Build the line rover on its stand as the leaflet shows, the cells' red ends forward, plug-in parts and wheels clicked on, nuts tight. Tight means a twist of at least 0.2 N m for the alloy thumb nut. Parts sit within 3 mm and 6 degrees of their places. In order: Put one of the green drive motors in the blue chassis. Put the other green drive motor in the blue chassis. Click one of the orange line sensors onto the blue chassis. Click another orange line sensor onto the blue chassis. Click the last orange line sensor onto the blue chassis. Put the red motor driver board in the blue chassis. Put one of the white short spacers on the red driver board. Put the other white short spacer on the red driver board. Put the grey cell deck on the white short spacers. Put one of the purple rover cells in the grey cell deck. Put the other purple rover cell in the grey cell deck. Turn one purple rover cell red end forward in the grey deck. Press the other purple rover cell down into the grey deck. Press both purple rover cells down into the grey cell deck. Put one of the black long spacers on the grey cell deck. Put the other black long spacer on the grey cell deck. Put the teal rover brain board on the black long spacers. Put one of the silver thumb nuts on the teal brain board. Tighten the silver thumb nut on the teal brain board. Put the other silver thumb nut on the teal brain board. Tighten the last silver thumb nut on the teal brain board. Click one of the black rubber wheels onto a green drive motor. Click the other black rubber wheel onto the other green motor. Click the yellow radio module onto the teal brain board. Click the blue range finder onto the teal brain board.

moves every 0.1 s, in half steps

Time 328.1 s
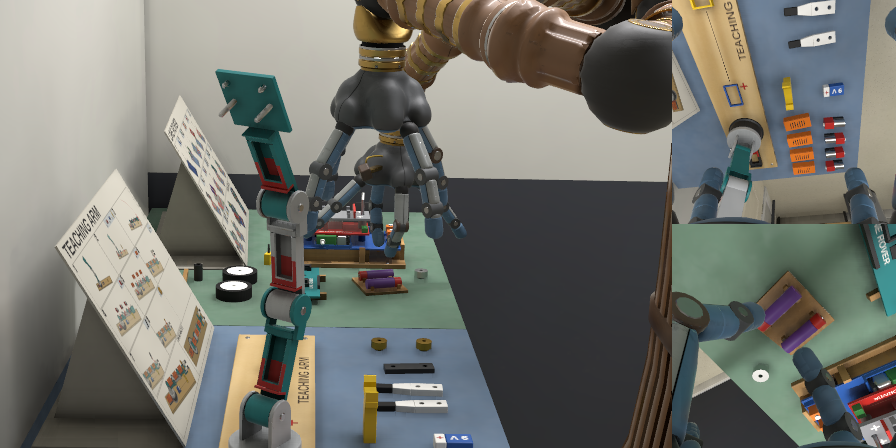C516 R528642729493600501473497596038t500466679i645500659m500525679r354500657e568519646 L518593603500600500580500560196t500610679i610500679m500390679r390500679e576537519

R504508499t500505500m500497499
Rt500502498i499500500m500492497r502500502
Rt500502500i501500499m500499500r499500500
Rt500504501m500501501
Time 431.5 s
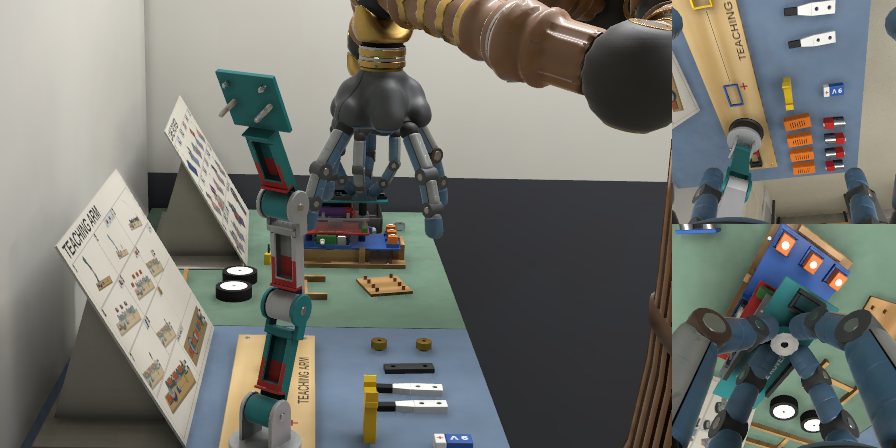C516 R520628776500600500479500402021t500481680i520500680m500522680r479500680e531516681 L518593603500600500580500560196t500610679i610500679m500390679r390500679e577537519

Rt500504496i491500495m500490495r508500495
Rt500509494i484500492m500483492r514500492
R502500502500506500500t500508496i486500493m500485493r512500493
R502500502500540500500m500487493e499492506
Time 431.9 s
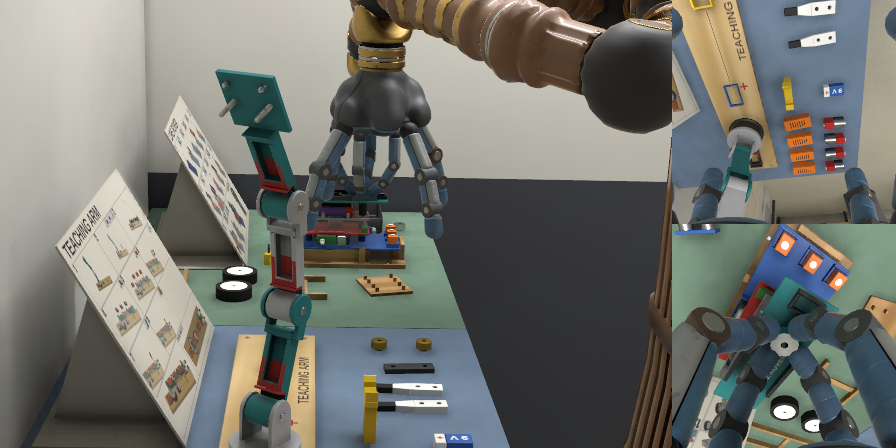C516 R520628775500600500477500403019t500481678i519500678m500520679r481499679e531516681 L518593603500600500580500560196t500610679i610500679m500390679r390500679e577537519

R500500502500576500500t500508496m501487493r512501493
R500500502498592500500t500509495i486500492m501486492r513501492e498492502
R502498502498594500500t500510494i484501491m501484491r515501491e498490502
R503500504500594500500t500511494i482501491m501483491r516501491e499490504
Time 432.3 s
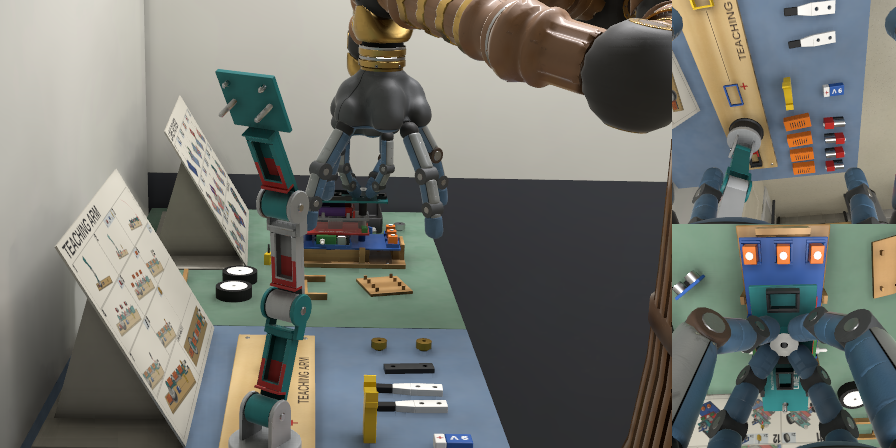C516 R520629775500600500423500436018t500481678i519500678m500519679r481499678e531514683 L518593603500600500580500560196t500610679i610500679m500390679r390500679e577537519

R501498504500594500500
R500498502500594500500e500494502
R500500502500594500500i483500490
R502500502500594500500e499492506
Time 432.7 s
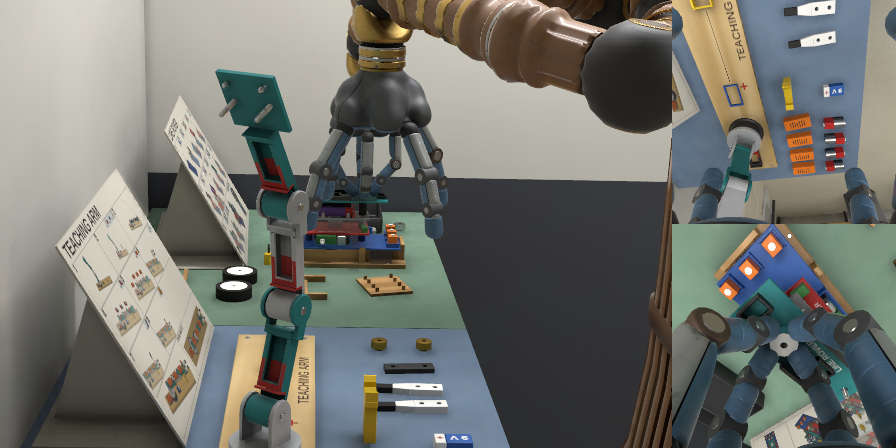C516 R520629775500600500400500504018t500481678i519500679m499519679r481499678e531512683 L518593603500600500580500560196t500610679i610500679m500390679r390500679e577537519

R502498502500594500500
R503498504500594502500e500494502
R503500504500592502500
R503500504500592500500e499494504
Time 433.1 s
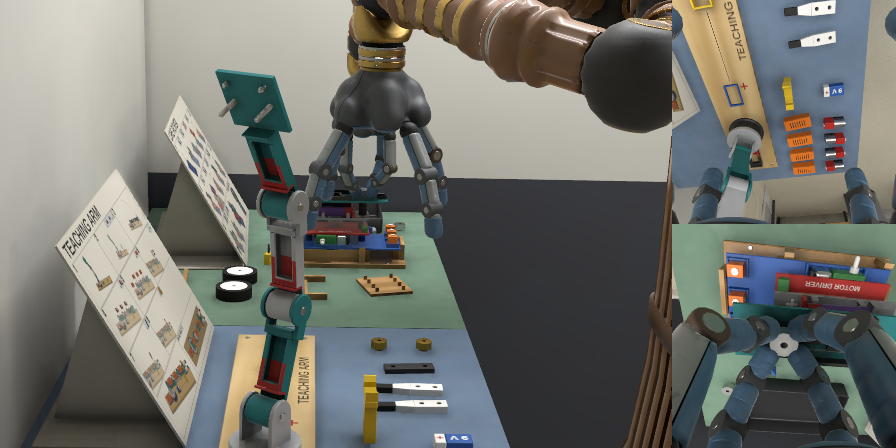C516 R520629775500600500428500569018t500481678i518500678m499519679r481499678e530510684 L518593603500600500580500560196t500610679i610500679m500390679r390500679e577537519

R503498504500594500500
R502498502498594500500e499494504
R502500502498594500500
R503500504500594500500e500494502
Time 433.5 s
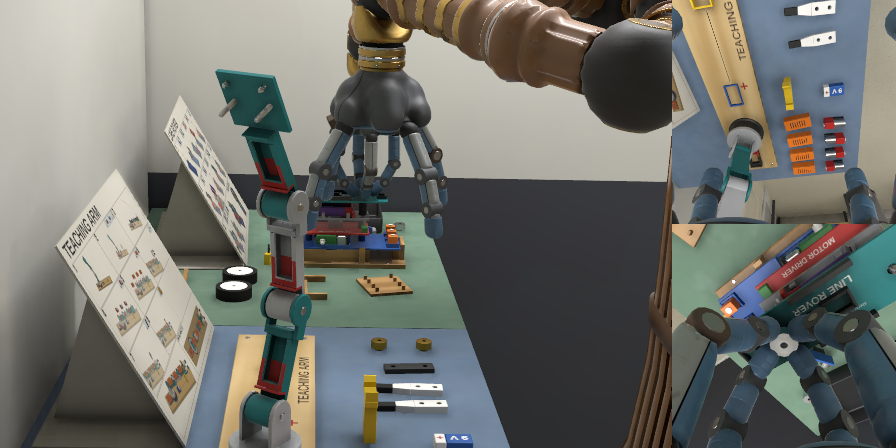C516 R520629775500600500492500600018t500481678i518500678m499519679r481499678e530509685 L518593603500600500580500560196t500610679i610500679m500390679r390500679e577537519

R502498502500594500500
R502500502500592500500e500496502
R503500504500592500500
R502498502500594500500r516502491e500494502
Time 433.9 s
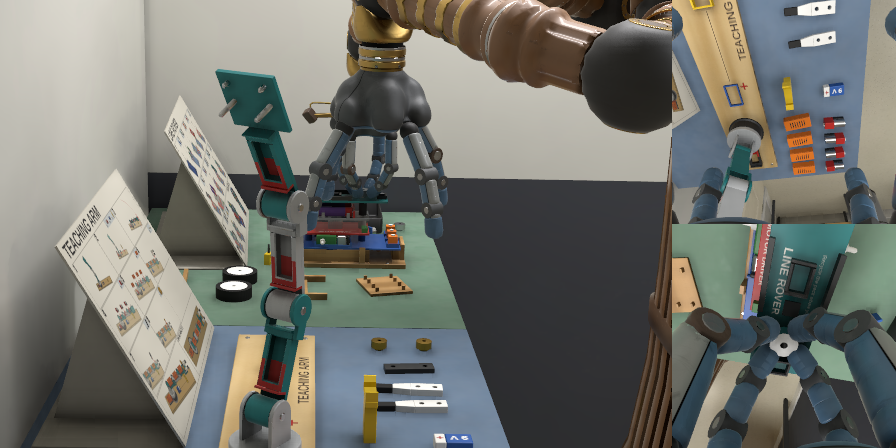C516 R520629775500600500560500580018t500481678i518500678m499519679r481499678e530508686 L518593603500600500580500560196t500610679i610500679m500390679r390500679e577537519

R502500502500594500500
R502500502500594500500e500494502
R502498502500594500500
R502500502498594500500e498498502
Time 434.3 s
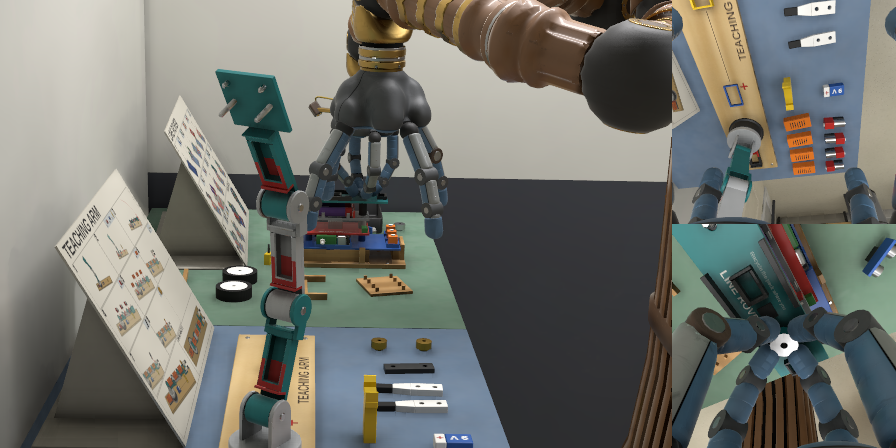C516 R520629775500600500598500520018t500481678i518500678m500519679r481499678e530506686 L518593603500600500580500560196t500610679i610500679m500390679r390500679e577537519

R503500504500594500500
R503500504500592500500e500494500
R502500502500592500500
R502500502500594500500e500496502
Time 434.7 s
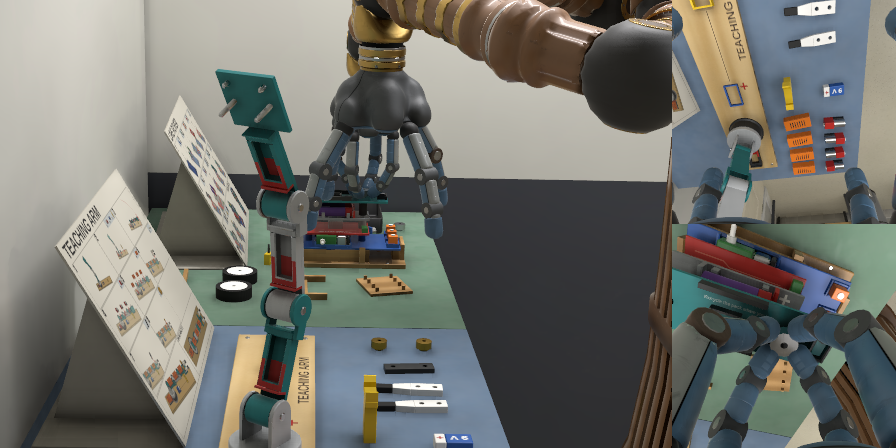C516 R520629775500600500587500450018t500481678i518500678m499519679r481499678e530505687 L518593603500600500580500560196t500610679i610500679m500390679r390500679e577537519

R502500502500594500500
R502500502500594502500i483499490m503483490r516502491e500498502
R502500502500590500500
R500500502500560500500
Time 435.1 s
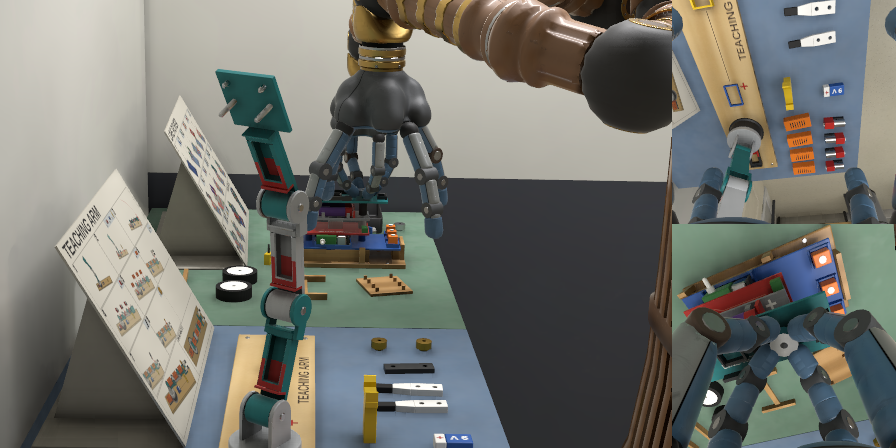C516 R520629775500600500533500405018t500481678i518499678m500519678r481500678e530504687 L518593603500600500580500560196t500610679i610500679m500390679r390500679e577537519

R500500502500524500500
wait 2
Rt500509495i485500492m501485492r514502493
Rt500504498i494500497m500494497r506501497
Rt500499500i501500500m500501500r499500500
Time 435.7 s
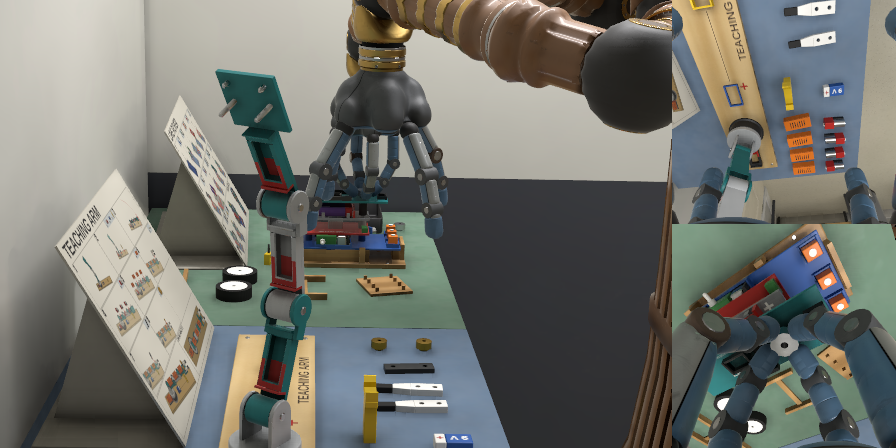C516 R520629775500600500523500403020t500481678i520499679m500520679r480500678e530505687 L518593603500600500580500560196t500610679i610500679m500390679r390500679e577537519

Rt500499500r499500500
R503500504t500498500i502500500m500501500r498500500
Rt500498500i502500500m500502500r498500500
Rt500497499i504500500m500502499r497500499
Rt500498500m500502500r497500500
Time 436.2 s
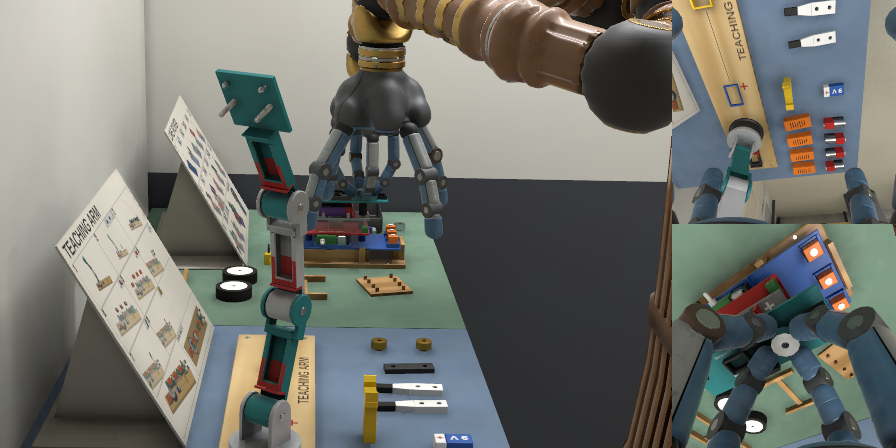C516 R520629775500600500523500403025t500477678i521499678m500523678r478500677e530505687 L518593603500600500580500560196t500610679i610500679m500390679r390500679e577537519

Ri504500501m500501500
R504492501i504500501
R504486501500498500500r499500501
R504488501500468500500i504500502r500500501e504526481
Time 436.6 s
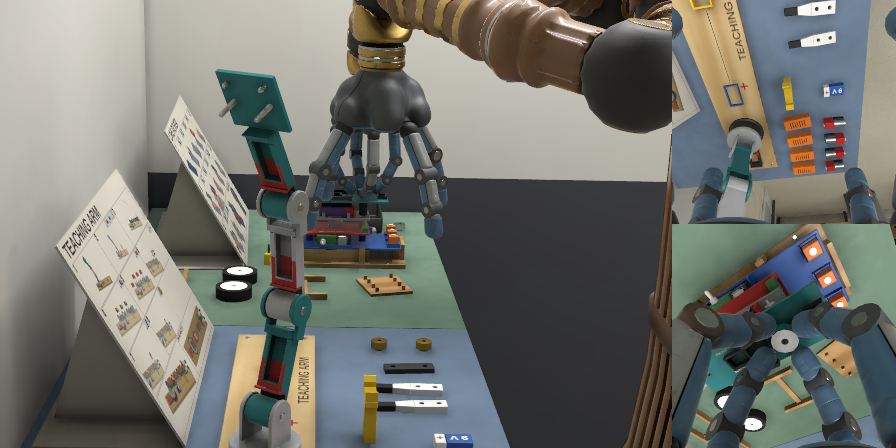C516 R520627775500600500526500404027t500477678i524499678m500523679r476500678e531504687 L518593603500600500580500560196t500610679i610500679m500390679r390500679e577537519

R502494502500428500500i501500500m500501500e502542479
R500500502500410500500t500499500r499500500
R500502502500406500500i499501500r499500500e500510498
R503502504500406500500m500501500
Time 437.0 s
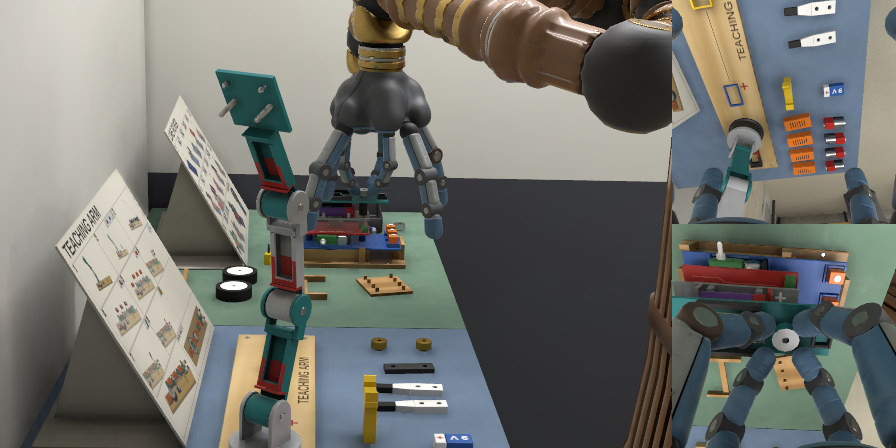C516 R520627775500600500582500442028t500476678i525500679m500524679r476500679e531509684 L518593603500600500580500560196t500610679i610500679m500390679r390500679e577537519

R503500504500406500500
R502498502500406500500e500508500
R502498502500408500500
R502500502500408500500e500502500
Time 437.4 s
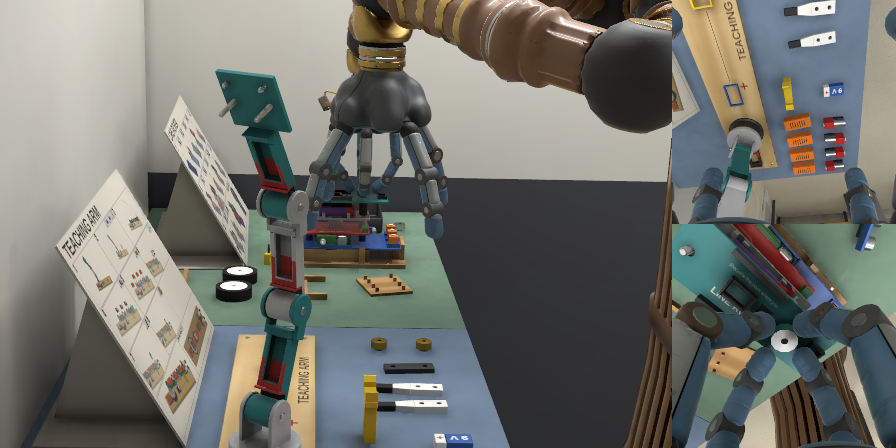C516 R520627776500600500599500510029t500476678i524500679m500525679r476500679e531511683 L518593603500600500580500560196t500610679i610500679m500390679r390500679e577537519

R502500502500406500500
R502500502498406500500
R502500502498406500500e499508496
R503500504500408500500
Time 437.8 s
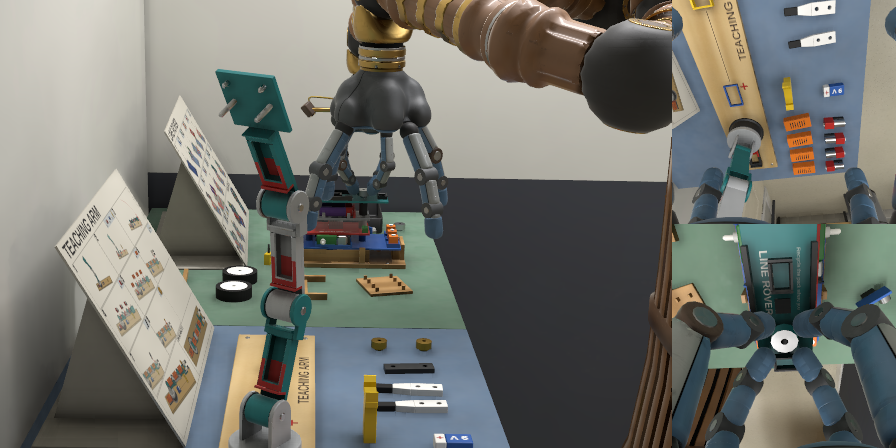C516 R520627775500600500567500574029t500476678i524500679m500525679r476500679e531512683 L518593603500600500580500560196t500610679i610500679m500390679r390500679e577537519

R503500504500408500500e501508494
R502500502500406500500
R502498502500406500500e501506496
R502500502500406500500
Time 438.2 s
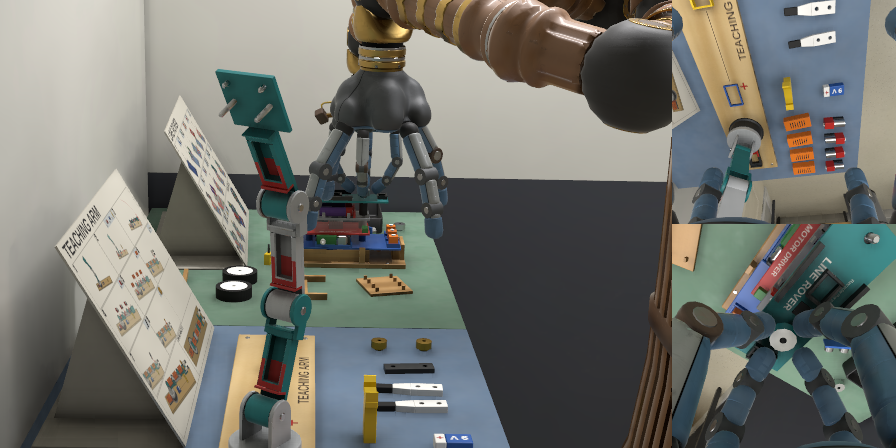C516 R520627776500600500501500600029t500476678i524500679m500525679r476500679e531514682 L518593603500600500580500560196t500610679i610500679m500390679r390500679e577537519

R502500502498408500500e499508496
R502500502498408500500
R501500504500406500500e501504496
R500500502500406500500
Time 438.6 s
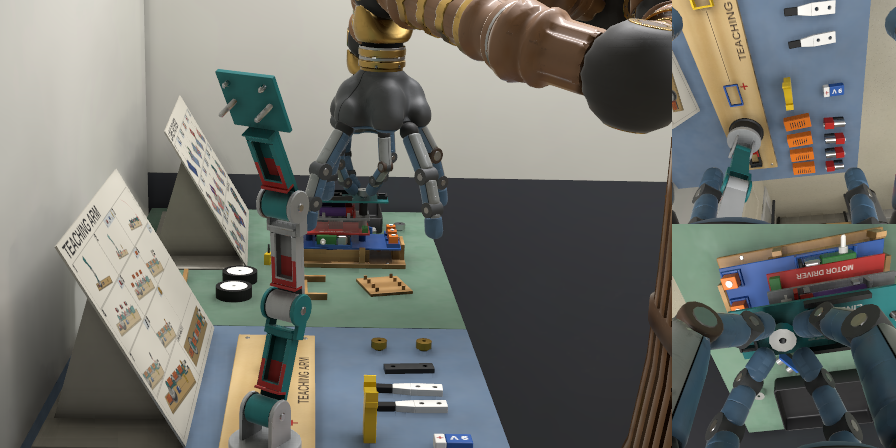C516 R520627775500600500435500576029t500476678i524500679m500525679r476500679e531515681 L518593603500600500580500560196t500610679i610500679m500390679r390500679e577537519

R502498502500406500500
R503498504500406500500e501510494
R502500502500408500500
R502500502500408500500e501510496
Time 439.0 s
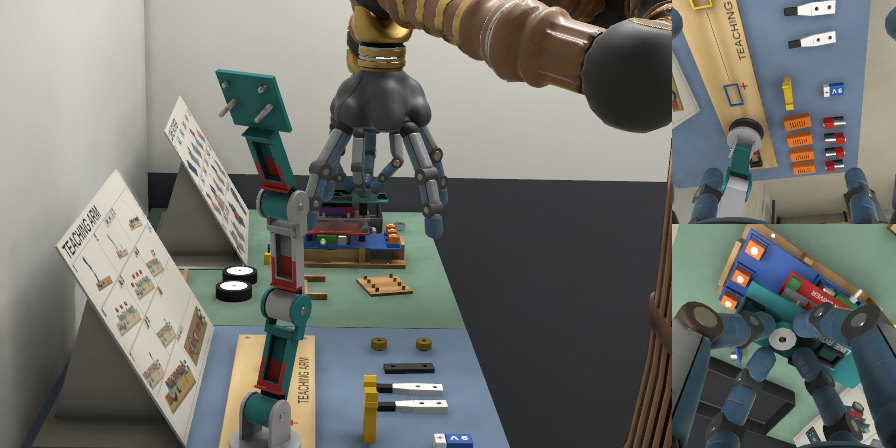C516 R520627775500600500401500513029t500476678i524500679m500525679r476500679e531518680 L518593603500600500580500560196t500610679i610500679m500390679r390500679e577537519

R503500504500406500500
R503500504500406500500e501510496
R502500502500408500500
R502500502500408500500e501510496
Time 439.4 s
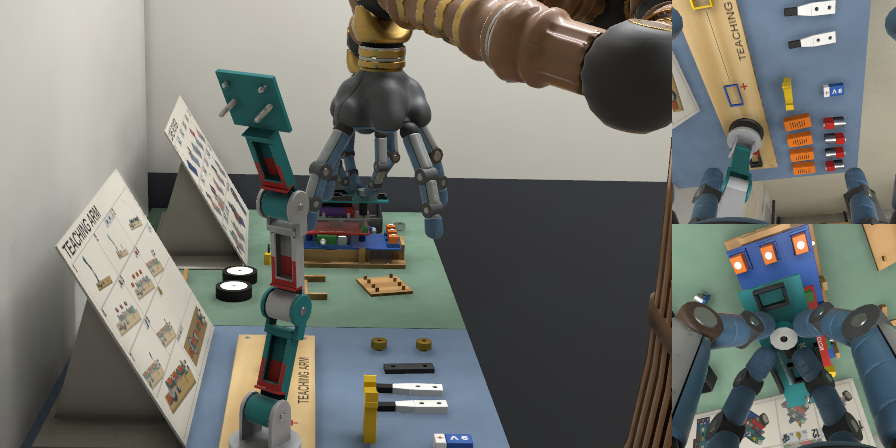C516 R520627775500600500417500444029t500476678i524500679m500525679r476500679e532520679 L518593603500600500580500560196t500610679i610500679m500390679r390500679e577537519

R502500502500406500500
R502500502500406500500e503512493
R502500502500408500500
R502502502500432500500
